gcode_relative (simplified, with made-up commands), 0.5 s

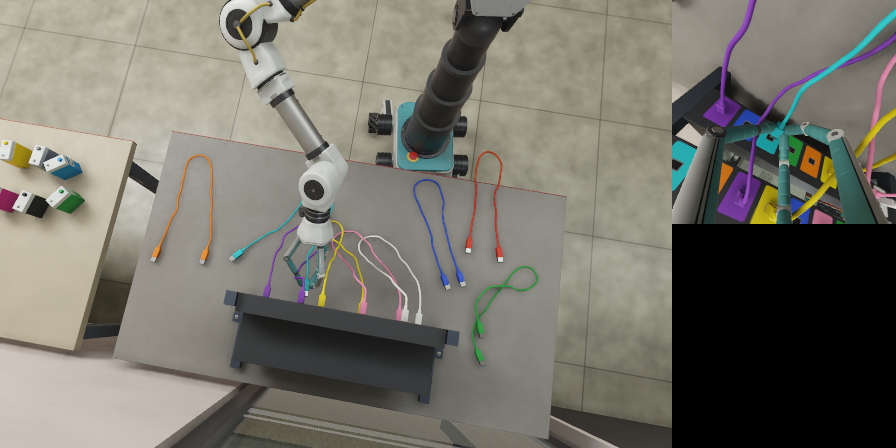R 641 -403 81, 71 -9 -70, 10 99 -3, 7, tips 0 -20 198, 6 2 198, -3 2 197. Base. Camera 713 -331 1218, -20 -1 -98, -3 100 0

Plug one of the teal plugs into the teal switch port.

G91 G1 X19.6 Y-4.1 Z1.5 A2.2 B4.5 C-1.5 S7.3
